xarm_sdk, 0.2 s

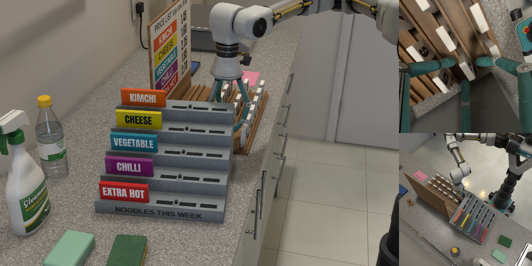R 473 -268 57, 0 7 -100, -50 86 6, 41, tips 0 -27 199, 23 13 199, -23 13 199. Base. Camera 227 921 728, 22 -84 -49, -97 -26 0
arm.set_servo_cartesian([473.3, -268.5, 57.4, 176.5, 1.8, -150.1])
arm.set_gripper_position(198)
arm.move_thumb(0.0, -26.9, 199.3)
arm.move_index(23.3, 13.3, 199.3)
arm.move_middle(-23.2, 13.3, 199.2)
base.move(0.0, 0.0, 0.0)

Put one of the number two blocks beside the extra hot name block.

arm.set_servo_cartesian([473.1, -267.7, 53.3, 176.5, 1.9, -150.1])
arm.set_gripper_position(197)
arm.move_thumb(0.0, -27.4, 199.3)
arm.move_index(22.9, 13.7, 199.4)
arm.move_middle(-23.6, 13.0, 199.1)
base.move(0.1, 0.2, 0.0)
